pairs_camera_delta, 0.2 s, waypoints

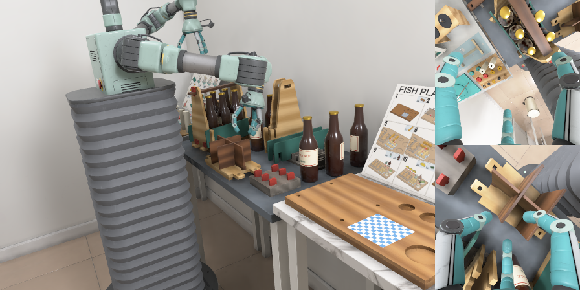R 113 -56 1376, -19 98 11, -56 -20 80, 58, tips 0 -37 147, 32 18 146, -32 18 147. L -103 -427 1665, 11 94 31, 43 24 -87, 142, tips 0 82 147, 71 -41 147, -71 -41 147. Base. Camera 538, -11 -94 -31

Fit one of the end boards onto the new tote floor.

R: position x=+3 y=-24 z=-3 rotation rx=+2.7 ry=-10.2 rz=-2.3 thumb thumb_x=+0 thumb_y=+0 thumb_z=+0 index index_x=+0 index_y=+0 index_z=+0 middle middle_x=-1 middle_y=+1 middle_z=+0 | L: position x=+0 y=+0 z=+0 rotation rx=+0.0 ry=+0.0 rz=+0.0 | base forward=+0 left=+0 turn_left=+0.0
